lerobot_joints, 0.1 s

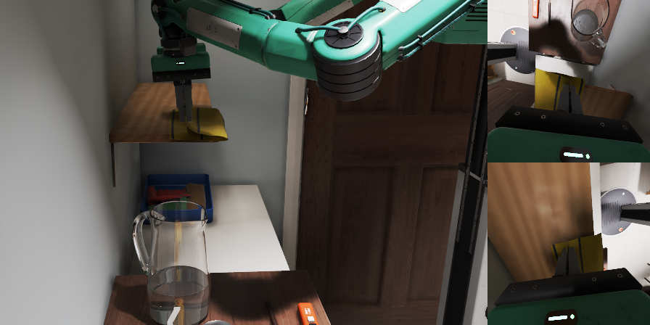R joints 56 17 -55 79 56 -106 -42, 644 -96 389, -9 0 -100, -100 0 9, 2. L joints 56 20 -56 80 57 -105 -42, 644 117 390, -8 0 -100, 100 1 -8, 2. Torso joints 938. Base. Camera 640 1175 618, -10 -95 -30, -99 10 2
{"right_j1.pos": 55.6, "right_j2.pos": 17.0, "right_j3.pos": -55.2, "right_j4.pos": 78.8, "right_j5.pos": 55.9, "right_j6.pos": -106.1, "right_j7.pos": -41.8, "right_grip.pos": 2, "left_j1.pos": 55.7, "left_j2.pos": 19.9, "left_j3.pos": -55.6, "left_j4.pos": 80.2, "left_j5.pos": 57.4, "left_j6.pos": -105.2, "left_j7.pos": -42.4, "left_grip.pos": 2, "t1.pos": 937.9, "forward.pos": 0.0, "left.pos": 0.0, "turn_left.pos": 0.0}

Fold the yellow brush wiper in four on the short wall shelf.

{"right_j1.pos": 57.3, "right_j2.pos": 16.7, "right_j3.pos": -57.5, "right_j4.pos": 74.7, "right_j5.pos": 59.1, "right_j6.pos": -104.5, "right_j7.pos": -43.1, "right_grip.pos": 3, "left_j1.pos": 56.2, "left_j2.pos": 18.7, "left_j3.pos": -55.7, "left_j4.pos": 76.5, "left_j5.pos": 57.9, "left_j6.pos": -105.0, "left_j7.pos": -44.0, "left_grip.pos": 3, "t1.pos": 937.4, "forward.pos": 0.0, "left.pos": -0.1, "turn_left.pos": 0.0}
